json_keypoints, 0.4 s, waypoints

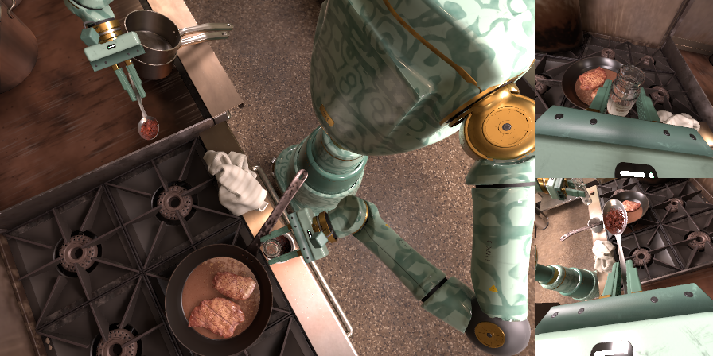R 526 -234 1222, 7 77 -64, 100 -9 0, 10. L 426 217 1133, 91 -14 -38, -15 -99 1, 42. Camera 451 241 1907, -13 -22 -97, -87 48 1
{"right": {"points": [518.2, -326.4, 1297.9, 511.2, -232.8, 1221.5, 541.5, -235.5, 1221.5]}, "left": {"points": [316.9, 234.8, 1179.3, 421.6, 186.9, 1133.6, 431.2, 248.1, 1133.3]}}

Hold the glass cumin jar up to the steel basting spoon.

{"right": {"points": [520.5, -297.2, 1358.6, 515.5, -236.1, 1255.0, 535.4, -237.8, 1255.0]}, "left": {"points": [380.1, 142.2, 1180.2, 481.2, 89.9, 1134.5, 493.8, 138.6, 1134.4]}}
